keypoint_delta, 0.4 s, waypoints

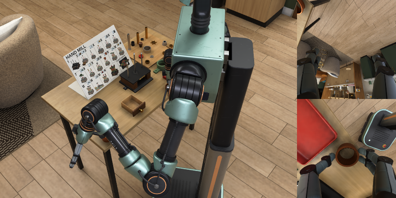R 105 1356 1386, 3 100 -1, 21 -2 -98, 56, tips 0 -37 145, 12 37 147, -12 36 147. L -302 987 678, -45 89 0, 0 0 -100, 126, tips 0 75 145, 12 -74 147, -12 -74 147. Base. Camera 1382, -2 73 69, 100 2 0

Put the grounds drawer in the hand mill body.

R491469494501501538501500460t500479500i500520500m500521500 L500500500 B500500500
